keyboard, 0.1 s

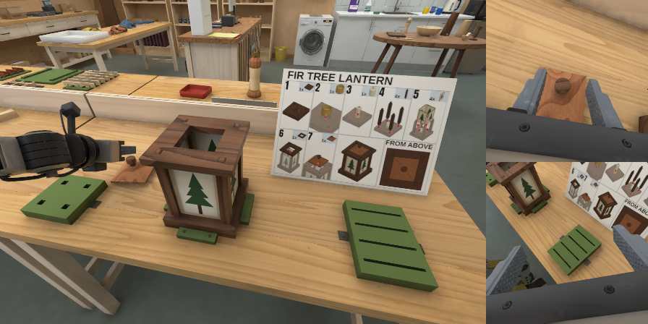R 415 89 164, -59 57 57, 70 0 72, 110. L -324 334 457, 4 57 82, 100 0 -5, 50. Base. Camera 439, 0 64 77, 100 0 0

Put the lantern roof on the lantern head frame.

L> f6 w3
